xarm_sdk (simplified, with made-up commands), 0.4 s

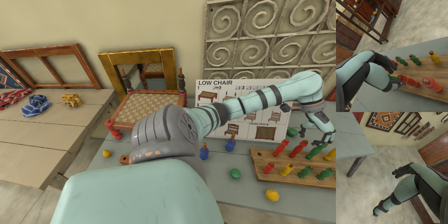R 534 -212 333, -1 0 -100, 100 0 -1, 81, tips 13 -10 103, 18 89 104, 3 90 105. L 559 297 162, 0 0 -100, -43 90 0, 24, tips 13 -22 104, 20 -58 105, 6 -59 105. Base. Head 81 43. Camera 78 83 640, 1 72 -69, 98 -15 -14
right.set_servo_cartesian([534.2, -211.9, 333.3, -179.6, 0.2, 89.9])
right.set_gripper_position(850)
right.move_thumb(12.6, -10.3, 103.3)
right.move_index(17.8, 89.0, 104.3)
right.move_middle(3.4, 89.6, 105.3)
left.set_servo_cartesian([559.5, 297.0, 162.1, -179.9, -0.2, -154.6])
left.set_gripper_position(256)
left.move_thumb(13.1, -21.7, 103.7)
left.move_index(19.9, -58.3, 104.9)
left.move_middle(5.6, -59.0, 104.7)
base.move(0.0, 0.0, 0.0)
head.move(81.2, 43.0)

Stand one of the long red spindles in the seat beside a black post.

right.set_servo_cartesian([534.3, -211.7, 333.2, -179.6, 0.2, 89.9])
left.set_servo_cartesian([559.7, 298.4, 113.7, -180.2, 0.0, -154.7])
left.set_gripper_position(322)
left.move_thumb(13.1, -17.5, 104.1)
left.move_index(19.9, -60.6, 105.4)
left.move_middle(5.6, -60.8, 104.8)
